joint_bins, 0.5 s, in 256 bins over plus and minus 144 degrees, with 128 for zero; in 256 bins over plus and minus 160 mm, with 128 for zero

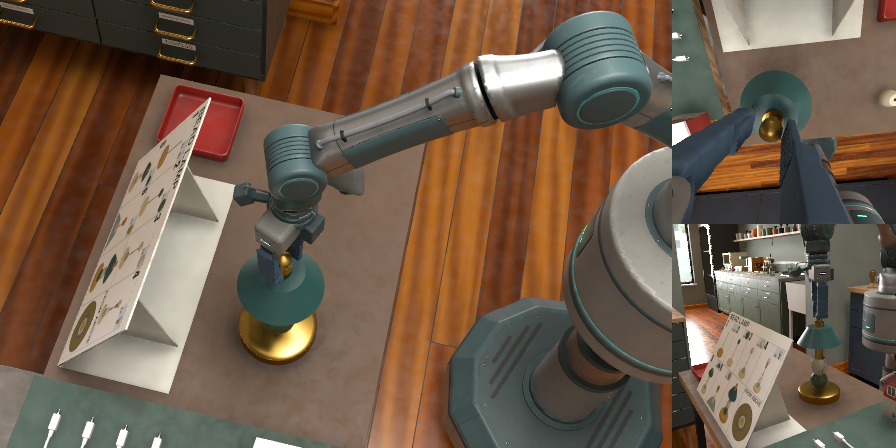R joints -44 47 73 0 61 -137, 513 463 1034, -1 -1 -100, 1 -100 1, 37. Torso joints 260. Base. Camera 187 976 2241, 22 -43 -88, -81 -58 8

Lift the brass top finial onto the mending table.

127 128 129 128 128 184 104 128 128 128 128
